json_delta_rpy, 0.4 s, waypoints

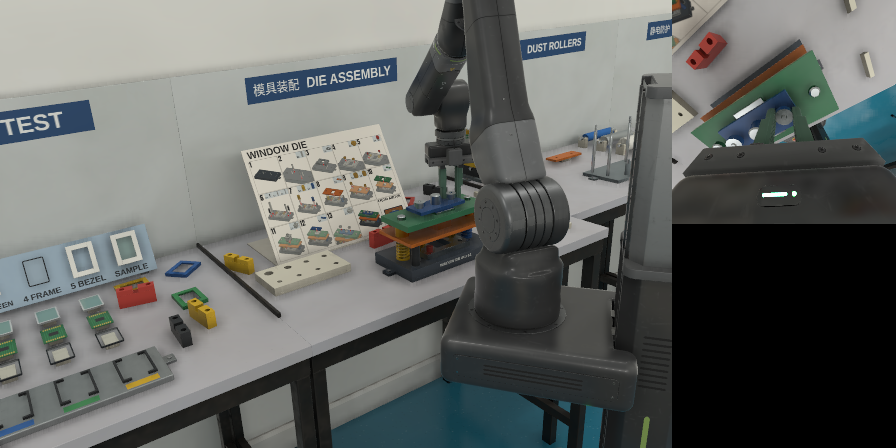R 254 -362 155, 0 0 -100, -89 -45 0, 23. Base. Camera -31 966 600, 38 -86 -35, -92 -38 -7

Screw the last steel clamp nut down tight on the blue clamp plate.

{"arm": {"position": {"x": 0.1, "y": 0.4, "z": -0.5}, "rotation": {"roll": 0.1, "pitch": 0.1, "yaw": -47.9}, "grip": 0.00}, "base": {"forward": 0.0, "left": -0.1, "turn_left": 0.0}}
